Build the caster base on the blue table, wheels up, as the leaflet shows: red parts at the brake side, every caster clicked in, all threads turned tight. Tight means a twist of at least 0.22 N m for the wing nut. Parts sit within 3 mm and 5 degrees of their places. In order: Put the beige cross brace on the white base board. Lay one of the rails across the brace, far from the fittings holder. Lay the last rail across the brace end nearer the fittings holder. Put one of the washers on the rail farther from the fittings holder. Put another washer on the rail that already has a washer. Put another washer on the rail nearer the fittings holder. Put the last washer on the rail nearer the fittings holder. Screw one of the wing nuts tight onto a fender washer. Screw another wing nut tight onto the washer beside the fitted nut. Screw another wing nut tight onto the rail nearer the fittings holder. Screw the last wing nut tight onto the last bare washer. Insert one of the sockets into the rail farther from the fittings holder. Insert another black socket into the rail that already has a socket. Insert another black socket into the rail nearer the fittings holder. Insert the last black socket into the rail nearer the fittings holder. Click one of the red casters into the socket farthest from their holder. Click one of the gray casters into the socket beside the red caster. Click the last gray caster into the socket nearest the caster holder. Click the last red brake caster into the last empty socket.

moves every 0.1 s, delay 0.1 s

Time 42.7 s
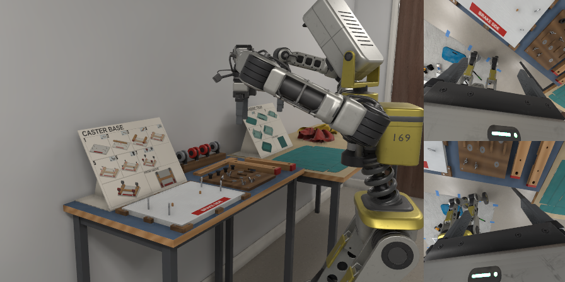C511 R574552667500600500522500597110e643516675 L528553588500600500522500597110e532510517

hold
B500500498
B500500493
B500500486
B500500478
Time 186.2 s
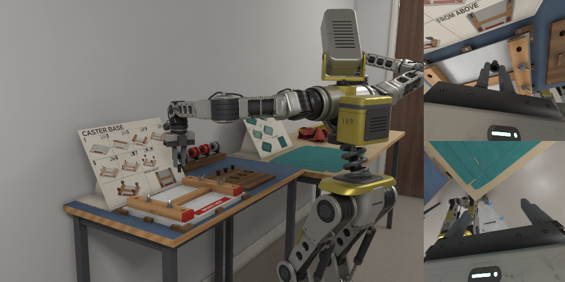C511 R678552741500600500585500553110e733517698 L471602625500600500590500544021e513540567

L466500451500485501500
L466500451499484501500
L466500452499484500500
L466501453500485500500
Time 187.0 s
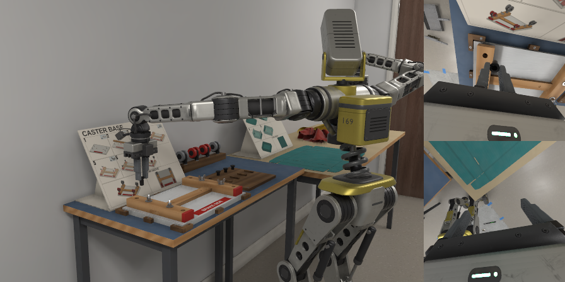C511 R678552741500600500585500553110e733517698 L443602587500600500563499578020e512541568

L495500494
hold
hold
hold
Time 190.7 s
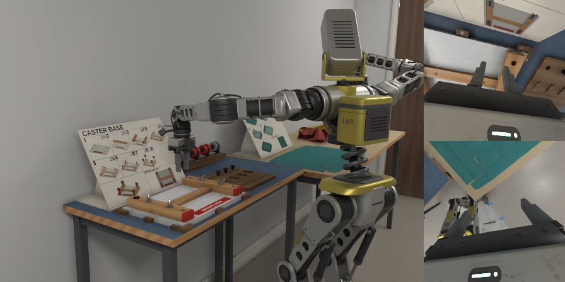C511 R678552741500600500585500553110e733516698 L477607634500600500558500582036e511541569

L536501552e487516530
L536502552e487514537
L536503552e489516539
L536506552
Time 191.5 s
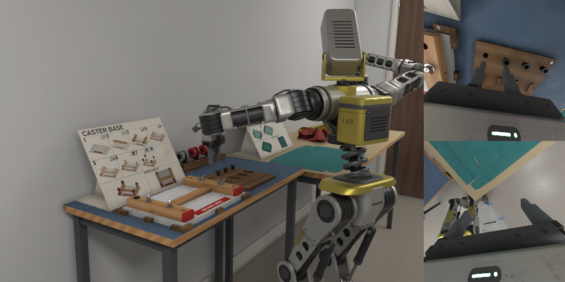C511 R678552741500600500585500553110e733517698 L508612677500600500558500582036e503556602

L509528512
L503523504
L501514501
L500506500
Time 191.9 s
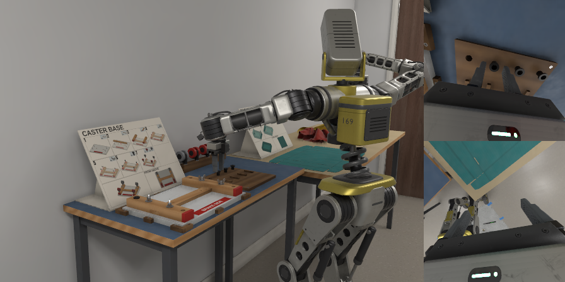C511 R678552741500600500585500553110e733517698 L511622682500600500558500582036e505562610

hold
hold
L500500500500500501464
hold
hold
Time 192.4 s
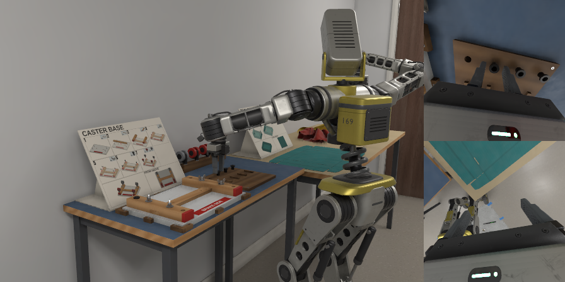C511 R678552741500600500585500553110e733517698 L511623682500600500558500582036e505562610

hold
hold
hold
L500498500
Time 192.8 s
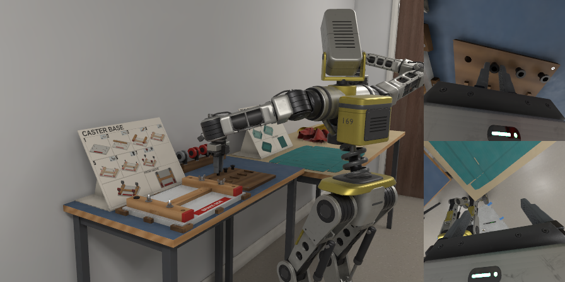C511 R678552741500600500585500553110e733517698 L511623682499600500558500582021e505562610

L500491500
L499481499
L497466494e495483492
L495456485
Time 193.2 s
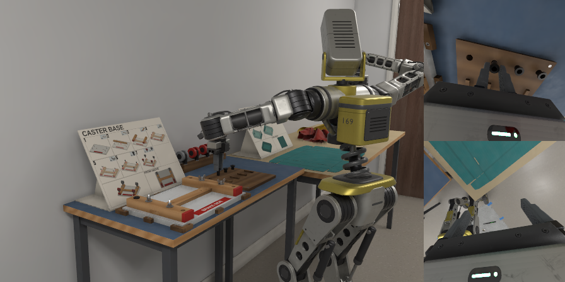C511 R678552741500600500585500553110e733517698 L511619682499600500558500582021e505561610

L490461468500500499500
L484475452500501499500
L481488442500502500500
L480497439499502500500
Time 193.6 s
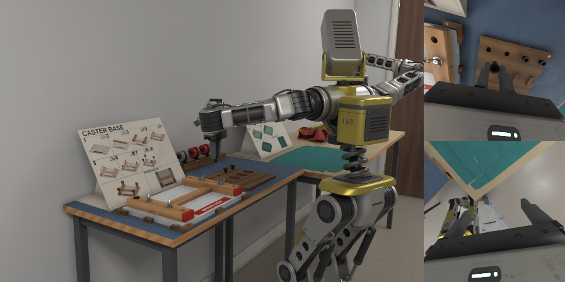C511 R678553741500600500585500553110e733517698 L507603669500600501558499581021e503552596

L480500438
L480500438499501500500
L480500438500502500500
L479500438500502500500
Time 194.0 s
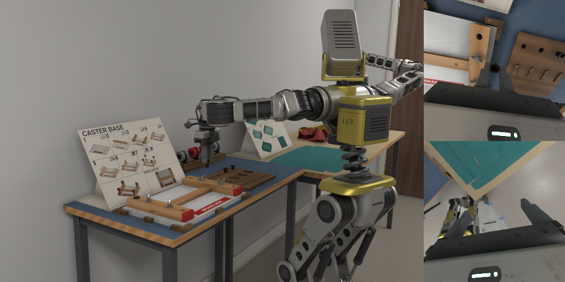C511 R678552741500600500585500553110e733517698 L498602642499600500560500580021e510542571

L479500438
L480500438499502500500e530477470
L480500438e529483474
L479500439500502500500e527488478
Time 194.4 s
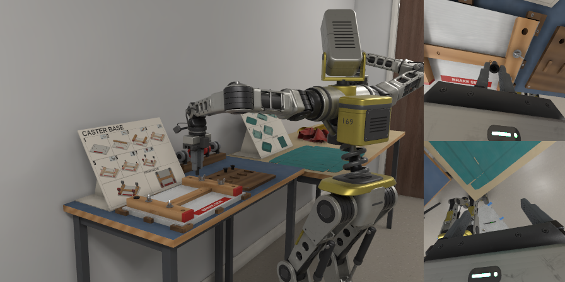C511 R678552741500600500585500553110e733517698 L489602615499600500562500578021e523530554

L479500438
L480500438500502500500
L480500440
L482500445499501500500
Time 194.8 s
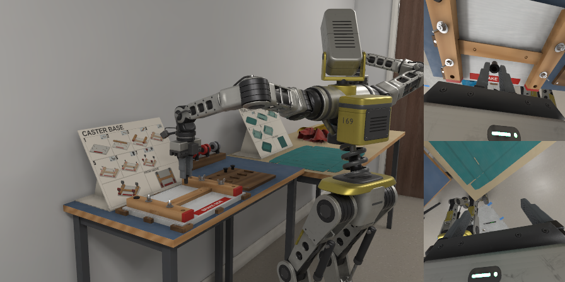C511 R678552741500600500585500553110e733517698 L479602589500600501564499577021e534525546

L486500457499501500500
L490500471
L495500485
hold
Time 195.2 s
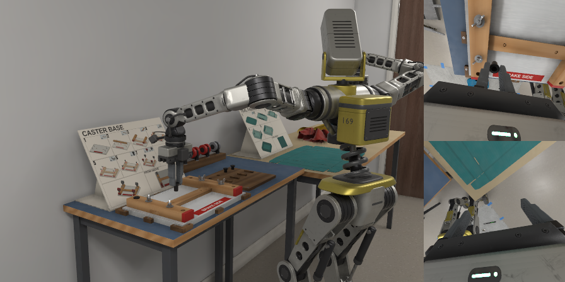C511 R678552741500600500585500553110e733517698 L473602570500600501565499576021e537525544

hold
hold
B500500505
L500500500500501500500 B500500518
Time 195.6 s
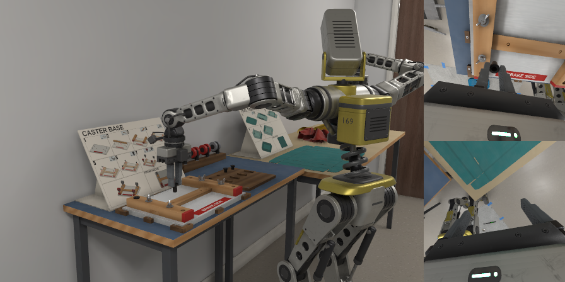C511 R678552741500600500585500553110e733517698 L473602569500600500565500576021e537525544

B500500533
R499500500 L500500499 B500500538
B500500529
B500500513
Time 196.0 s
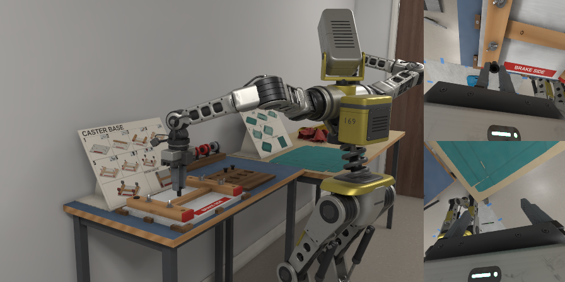C511 R668552744500600500580500560110e726516706 L478602556500600500560500580021e544525537

R501500500 L500500502
hold
L500500500
R500500500
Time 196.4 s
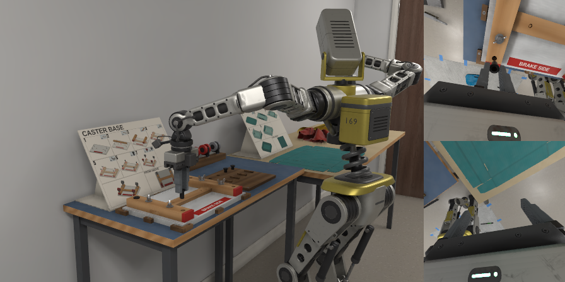C511 R665552745500600500579500562110e725517708 L479602553500600500558500582021e546525535

hold
hold
L501508499
L503516499
L502520500
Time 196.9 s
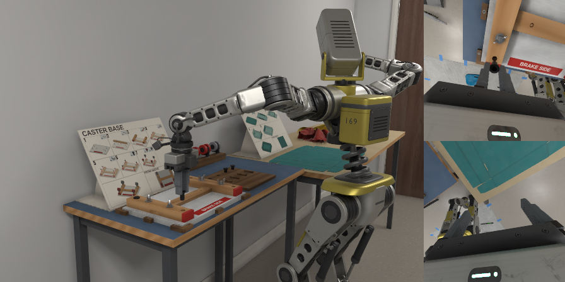C511 R665552745500600500579500562110e725517708 L480605552500600500558500582021e546525535

L501520500
L500516500
L500511500
L500510500
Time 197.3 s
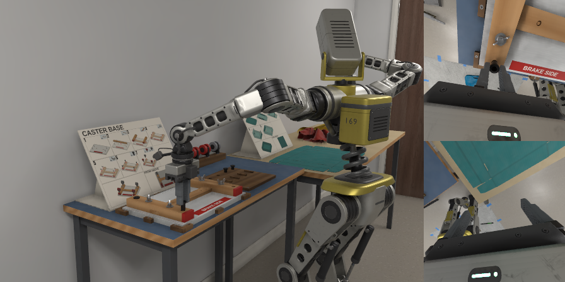C511 R665552745500600500579500562110e725517708 L480612552500600500558500582021e544527536

L500512500
L500512500
L500510500
L500506500
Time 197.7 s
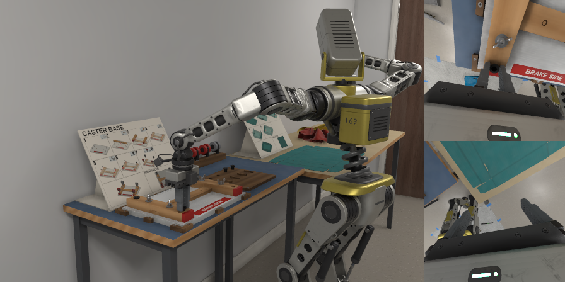C511 R665552745500600500579500562110e725517708 L480617552500600500558500582021e542528536

hold
hold
hold
L500500500
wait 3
L500500500500500500515
hold
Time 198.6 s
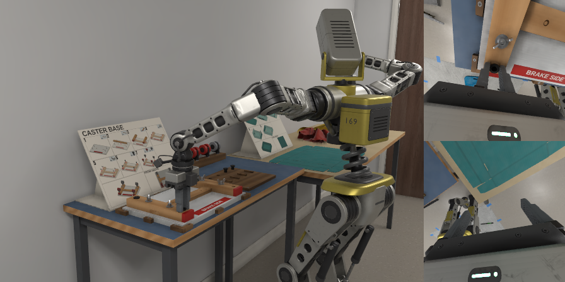C511 R665552745500600500579500562110e725517708 L480618552500600500558500582021e542528537

hold
hold
L500497500
L500490500
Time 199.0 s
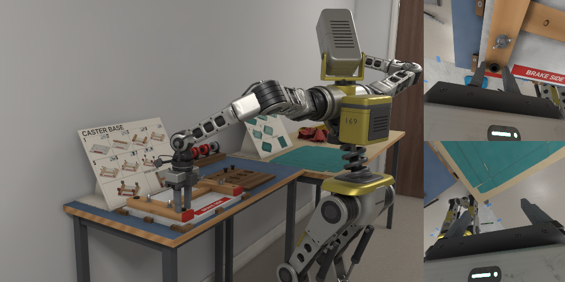C511 R665552745500600500579500562110e725517708 L480618552500600500558500582036e542528537

L501482503
L503475512
L507476524
L511486539
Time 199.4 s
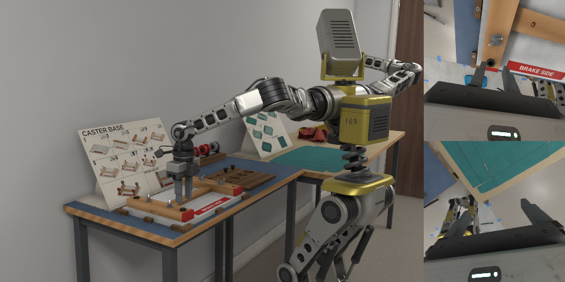C511 R665552745500600500579500562110e725517708 L481609556499600500558500582036e544526536

L514496552
L516500560
L517500564
L517500565
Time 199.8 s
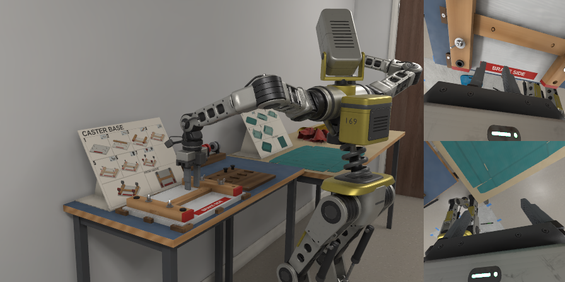C511 R665552745500600500579500562110e725517708 L486607575500600500558500582036e542524537

L517501565e472518516
L518501565
L517500565
L517500565
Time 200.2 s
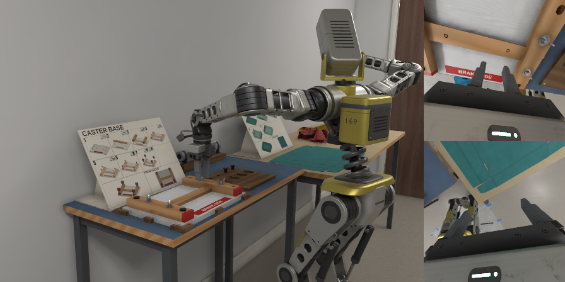C511 R665552745500600500579500562110e725517708 L495607607500600500558500582036e530531544

L517500565
L518500565
L518501565
L517502565e474526558
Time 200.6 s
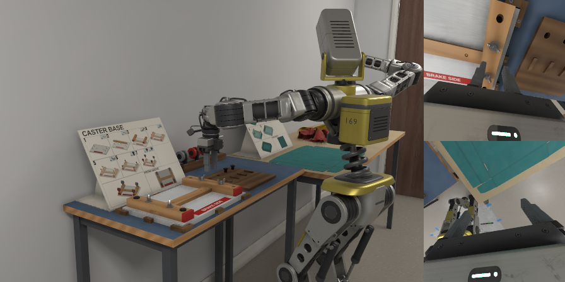C511 R665552745500600500579500562110e725517708 L502607631500600500558500582036e515543561

L517503565e480524561
L517504565e486521564
L519506564
L518506565
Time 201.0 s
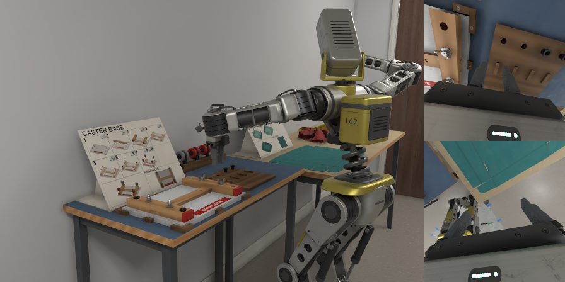C511 R665552745500600500579500562110e725517708 L511609663500600500558500582036e506554587

L517507562
L516510556
L512516545
L507525528
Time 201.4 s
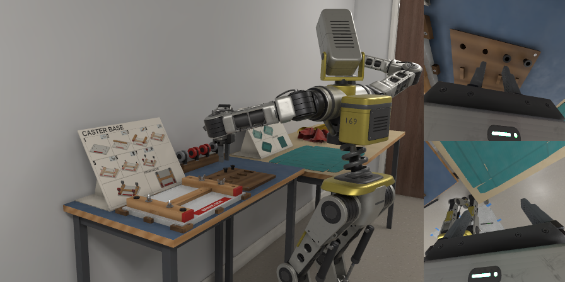C511 R665552745500600500579500562110e725517708 L518612688500600500558500582036e508560615

L504528513
L501522504
L500512501
L499505500
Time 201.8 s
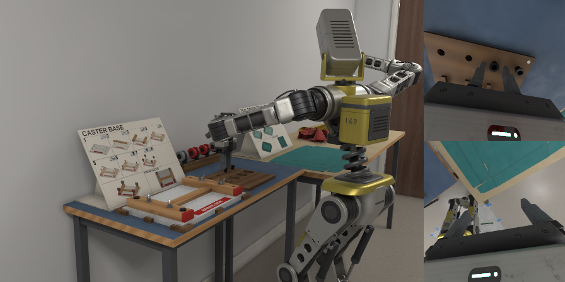C511 R665552745500600500579500562110e725517708 L520621694500600500558500582036e512565622

hold
hold
L500500499
L500500499500500500464
hold
